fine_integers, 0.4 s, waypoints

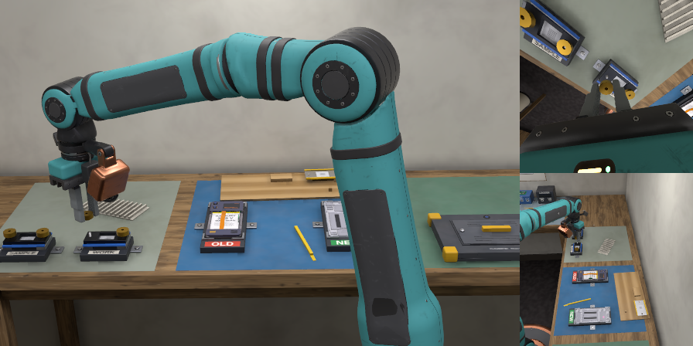R 602 375 87, 0 0 -100, 39 -92 0, 24. Camera -651 640 696, 81 -42 -40, -47 -88 -2
60205,37489,8691,-30803,-6174,52,2366

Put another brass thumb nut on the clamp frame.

60329,37366,8270,-30805,-6166,52,1870
